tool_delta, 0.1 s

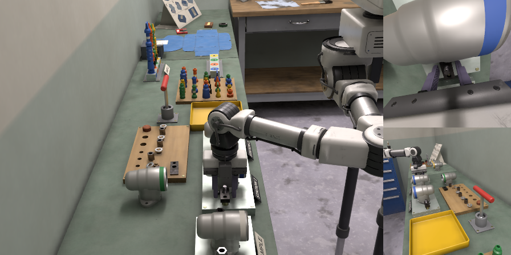R 55 696 943, -1 100 0, 100 1 -3, 38. Base. Camera 746, -2 46 89, 100 5 0

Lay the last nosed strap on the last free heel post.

R500500493500500500500 B500500500
